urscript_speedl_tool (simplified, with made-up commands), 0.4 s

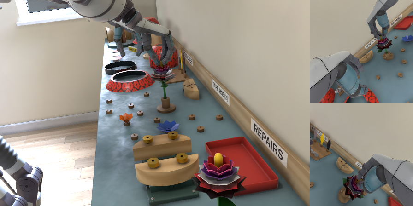R -13 301 1085, 6 100 1, 96 -6 28, 1, tips 21 48 153, 34 70 154, 9 69 154. L -138 308 1287, 0 100 0, -99 0 10, 47, tips 21 -24 153, 34 -92 155, 9 -92 155. Base. Camera 503, -4 40 92, 99 10 0

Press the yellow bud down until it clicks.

right: speedl(in_tool([-0.008, 0.000, 0.016, 0.00, 0.00, 0.00]), a=5)
right: rq_move(255)
right: set_thumb([0.003, 0.037, -0.012])
right: set_index([-0.004, -0.020, -0.006])
right: set_middle([0.000, -0.016, -0.007])
left: speedl(in_tool([0.000, 0.000, 0.000, 0.00, 0.00, 0.00]), a=5)
left: rq_move(153)
left: set_thumb([0.000, 0.000, 0.000])
left: set_index([0.000, 0.000, 0.000])
left: set_middle([0.000, 0.000, 0.000])
set_base([0.000, 0.000, 0.000])
